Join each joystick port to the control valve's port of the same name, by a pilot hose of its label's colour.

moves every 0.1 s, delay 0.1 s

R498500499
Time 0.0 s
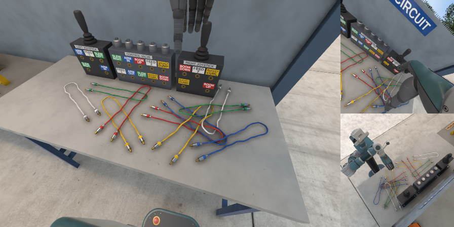C550 R506527331499600500522500598096t515488623i521606624m504606625r487607622l472604602e577498277 E512550

E491498
E472493
E453488
E448487
E462491
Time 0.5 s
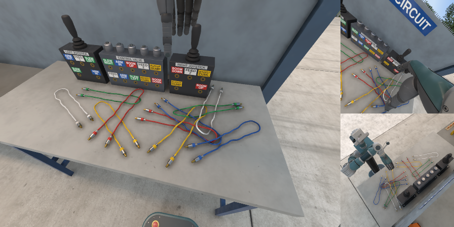C549 R497528331499600500513500599096t515488623i521606624m504606625r487607622l472604602e572498284 E508549

hold
hold
hold
hold
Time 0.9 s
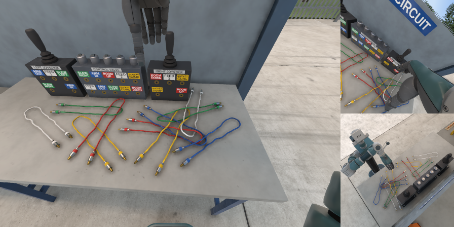C547 R484528329499600500500500600096t515488623i521606624m504606625r487607622l472604602e565499292 E500547

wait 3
Ri499500500m500491500r500498500
Ri497500500m500470494r500475500l501490505
Ri495500500m501447474r501445484l504460505
Ri495500500m502448453r502440459l507438484
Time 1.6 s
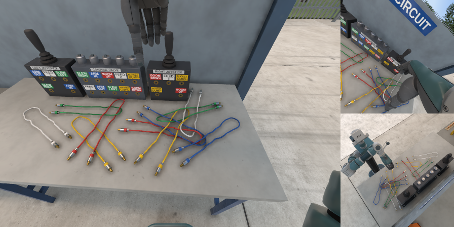C547 R484528329499600500500500600093t515488623i519606624m504586623r487592622l472599605e565499292 E500547

Rm502469456r503460446l506447457
Rm501490474r502486464l503474455
Rl500497472
Rr500500498l500500493
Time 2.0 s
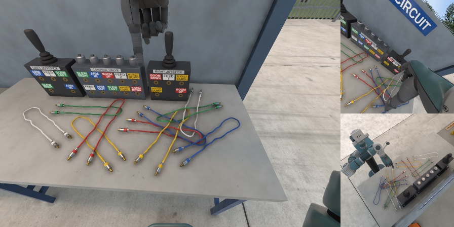C547 R484528329499600500500500600072t515488623i515605624m506544576r490540570l479538566e565499292 E500547

Rm500500499r500501496l500501496
hold
Rr500500498l501500498
R500502499t500505502i500489502r500500499l501500499
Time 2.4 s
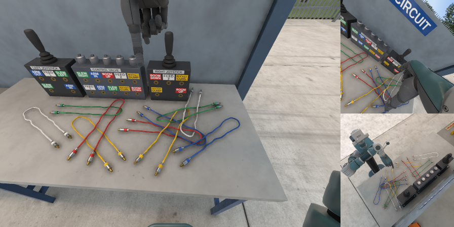C547 R484528329499600500500500600072t515488623i515605624m506544574r490541567l478539560e565499292 E500547

R502506498t500511502i500484500
R506513498t500511501i500484497
R510521498500498501500t500511500i500488490
R514530498500496504500t500509496i501489484
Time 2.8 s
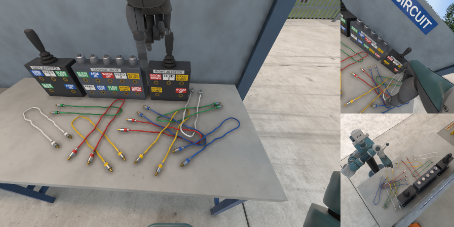C547 R486532329499600500500500600052t515498625i515588623m506544574r490540566l479539559e567500293 E500547

R518538497500494506500t500510490i501489486
R521545496499492508500t500512483i501490492
R523550496498491510500t500510486i501490498
R524553496498490511500t501511491i501495500e550547489
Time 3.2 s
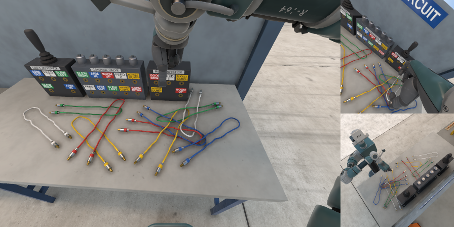C547 R494549328489599499490500599031t516513612i516574608m506544574r490540566l479539559e581512294 E500547

R524555496498489511500t501511497i500495500e549549482
R523555495497488511500t501510499i500496500
R523555496496488511500t500501499i501496499r500500499
R522554496496489510500t500508497i502488495m500500498r500500497l500500498
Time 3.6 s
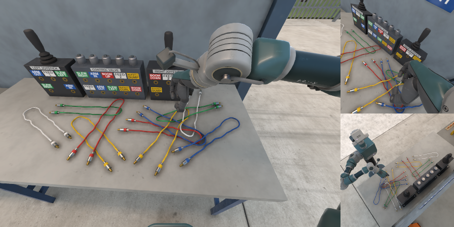C547 R503572327474596492474501596016t517525607i517567608m506544574r490540566l479539559e600532287 E500547

R522555496496490510500t500498500i500499500m501500500r499500500l500500501
R520556496496490510500t501502500m500500501r500500501l500500501e525534467
R519556496496491509500t501503499i500500501m500500501r500500501l500500501e518526471
R516553495497493507500t501502500i500502501
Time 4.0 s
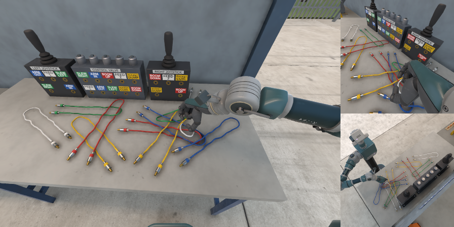C547 R512596325463591482459502591013t517526606i518565607m506544574r490540566l479539560e613550275 E500547

R511548494498496504500
R505537495499498502500
R500525496500499501500t500499501
R498513497
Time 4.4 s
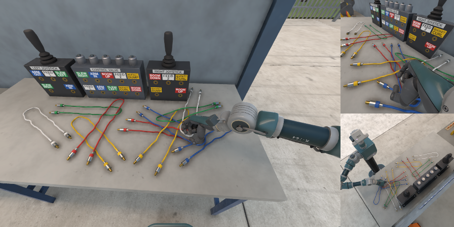C547 R516613323459588477454502589011t518528606i518565608m506544574r490540566l479539559e616557269 E500547

R498505497
hold
hold
hold
hold
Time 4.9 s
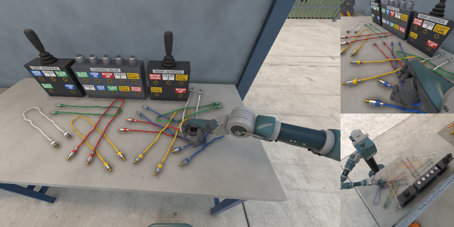C547 R516616323459588477454501589012t518528607i518566608m506544574r490540566l479539559e616559269 E500547

hold
R498499499
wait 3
R492503496
R485508492500502500500
R482515488500505499500
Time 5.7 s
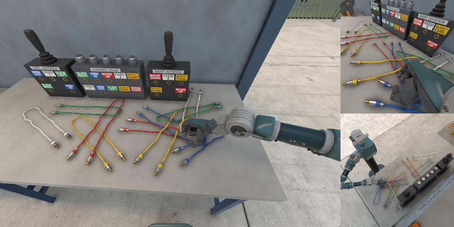C547 R515616323459588477454501589012t518528607i518566608m506544574r490540566l479539559e616559269 E500547

R483520486500507499500
R487521488500506500500
R491518491500504500500
R496513495
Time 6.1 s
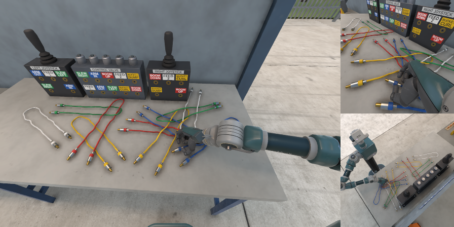C547 R509624318458588480461502592012t518528607i518566608m506544574r490540566l479539559e614565273 E500547

R498509498
R499505499
hold
hold
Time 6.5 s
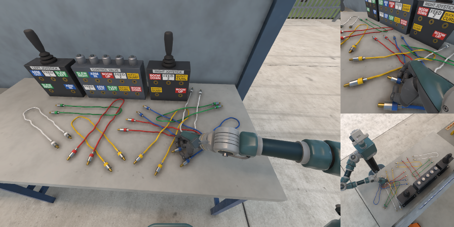C547 R508628317458588481462502593012t518528607i518566608m506544574r490540566l479539559e613567273 E500547

hold
R499501499m500500501
R499502499
hold
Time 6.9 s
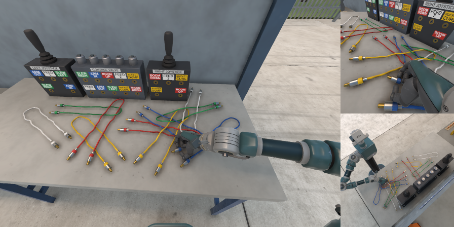C547 R508629317458589481462502592012t518528607i518566608m506544574r490540566l479539559e613567273 E500547

hold
R498501500t500503500i500497500
R498500500t500505500i500495500
R498500500i500495500m500500501
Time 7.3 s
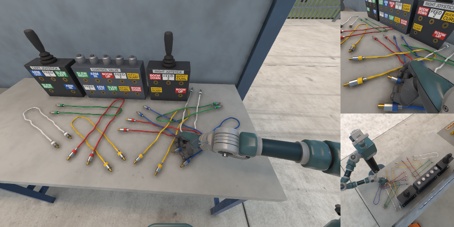C547 R508629317458589481462502593011t518528607i518565608m506543574r490540566l479539559e613568273 E500547

Ri500497500
Rt500502500i500501500
hold
Rt500502500
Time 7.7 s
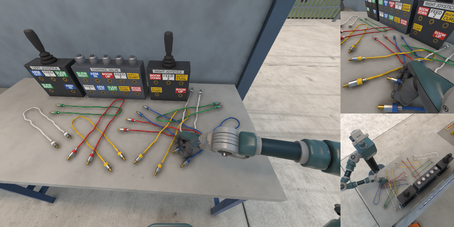C547 R508629317458589481462502593005t518533607i518562608m506543574r490540566l479539559e612568274 E500547

Rt500503497i501493497m500501500
Rt502515491i504482490m500500498r500500498l500500498
Rt504524483i506475482m500500497r500500497
R498500500t504525483i506476482m500500497l501500497
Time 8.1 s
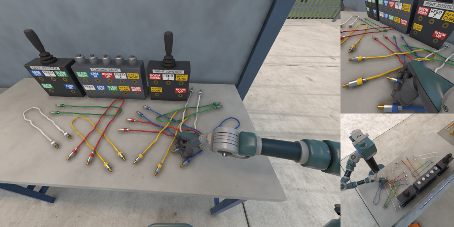C547 R508629317458589481462502593002t518534606i518560607m506544573r490540565l479539559e612568274 E500547

R498499500t503521487i505479487m500500497r500500497
Rt501517490i504482490m500500497r500500497l501501498
Rt500513492i503485492m500500497l501501498
Rt500513492m500500497r500500497l500500498
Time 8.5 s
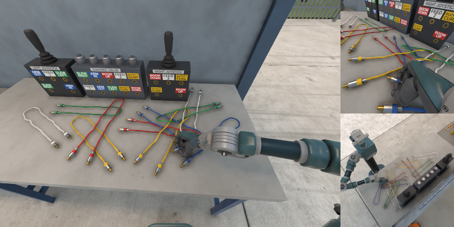C547 R507629318458589481462502592001t519535606i518560608m506544569r490540562l479539556e612568274 E500547

Rm500500497l500500498
R499499499m500500497r500501497l500500498
R499496499
R500491500m500501498r500501498l500501498
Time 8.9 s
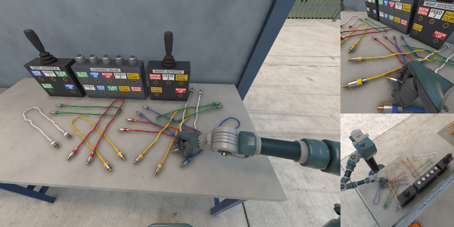C547 R507629317458588481462502593002t518535606i519559608m506544565r490540559l479540553e612568274 E500547

R502486501e504489497
R506481503500501500500m500501498r499501499e506485494
R510477505500505500500
R514474506499510500500
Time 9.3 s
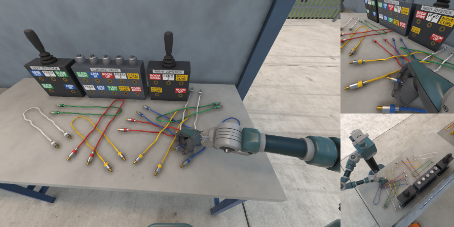C547 R509623318457588481463502593002t518535606i519559608m506545563r490541557l479541551e613564273 E500547

R518474507499516500500t502515492r500501499l500501499
R520475508499521500500t502518490i503482489
R521476509498525500500t502519488i504481487r500501499
R520478509498527500500t502515492i503484491r500501499
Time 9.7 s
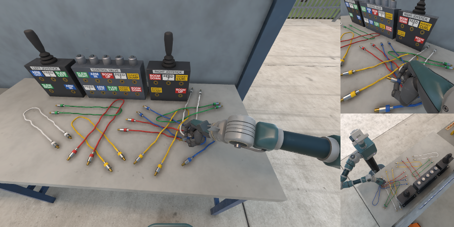C547 R516613322454588489483503599002t518535606i519559608m507545562r490542556l478542551e617560267 E500547

R520480509498528500500t502516491i503484490
R520481508498529500500t502519489i504481488
R519482508498529500500t503522486i505479485
R519483508498529501500t503525483i505477482e496492508
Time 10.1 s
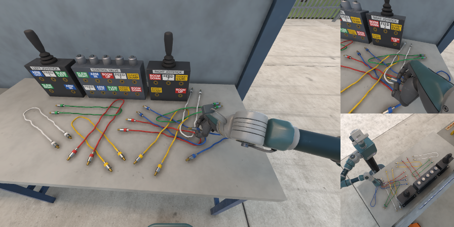C547 R525604327452588506524506597002t518535606i518559608m507545562r490543555l478542550e618558265 E500547

R518484508498528501500t504527481i506474480
R518485508498528501500t504528479i507473478
R518485508498529501500
R518485508499529501500
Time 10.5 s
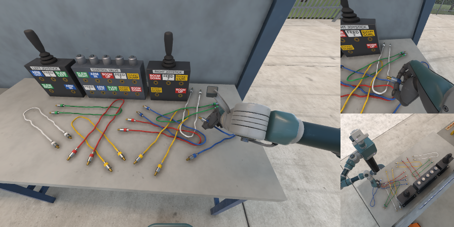C547 R534597331456587523561510579001t518536606i518559608m507545562r490543555l478542550e616556269 E500547

R518485508499529502500
R518485509499529502500
R518485509499529502500
R519485509499528501500e490490514
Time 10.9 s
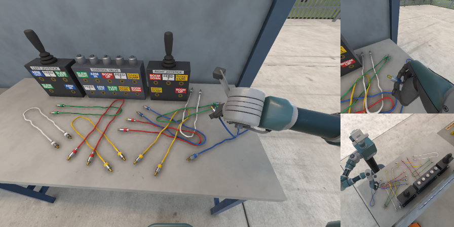C547 R542591336466586538587514547001t518536606i518560608m507545562r490543555l478542550e612554276 E500547

R519485509500528501500e493481511
R519486510500526501500t504526480e494479508
R518486510500521501500t503523484i506475482e496482504
R517488508500516501500t502519487i505479485m500501498r500501498l500501499e499484499
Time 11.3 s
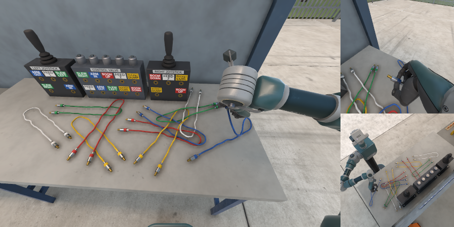C547 R552585340481586548598516509001t518536606i518560608m507545562r490543555l478542550e609547281 E500547

R514490506500509500500t501515491i504482489e503488495
R509493504500503500500t500512493i503485491m500501499r500501499e502493495
R504497502m500500501r500500501l500500501e502497496
hold
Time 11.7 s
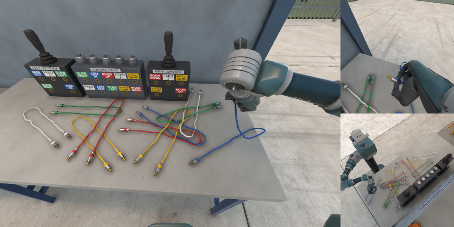C547 R558581343488586550598517494002t518535606i518559608m507546561r490544554l478543549e608542281 E500547

hold
hold
hold
hold
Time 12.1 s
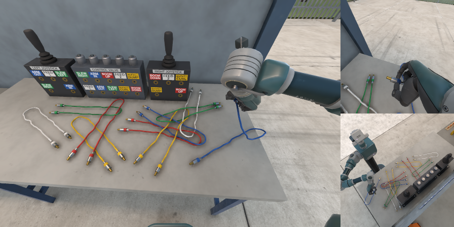C547 R558581344488586550598517494002t517535606i520559608m506546562r490544555l477543550e608541280 E500547

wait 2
Rt502514492m500499501l501499500
B500504500
B501510499
B501518499
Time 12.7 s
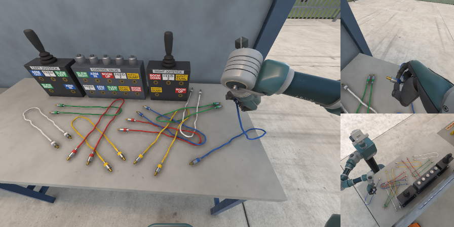C547 R558581344488585550598518494002t517535606i520559608m507545563r490544555l478542550e608541280 E500547

B502525499
B502532498
B503539497
B504545497
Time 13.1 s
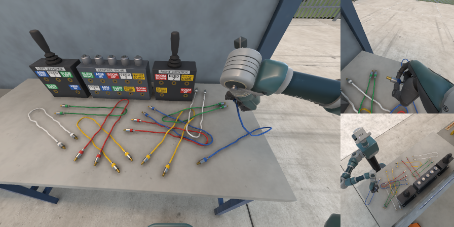C547 R558581344488586550598517495002t517535606i520559608m507545563r490544555l478542550e608541281 E500547

B504551497
B504556497
B504561496
B505565496
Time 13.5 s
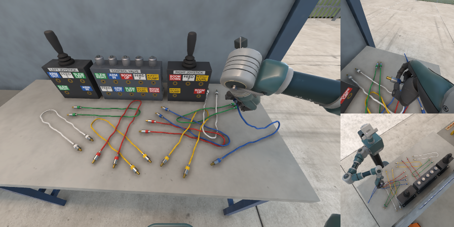C547 R558581344488586550598517495002t517535606i520559608m507545563r490544555l478542550e608541281 E500547

B505568496
R499499499 B506570496
Rt503514492 B506572495
B506574495
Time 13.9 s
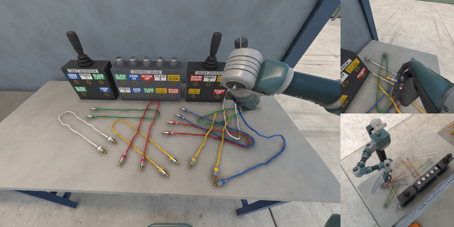C547 R558581344488586550598517495002t517535606i520559608m507545563r490544555l478542550e608541280 E500547

B505575495
B505575496
B506574495
B506572495
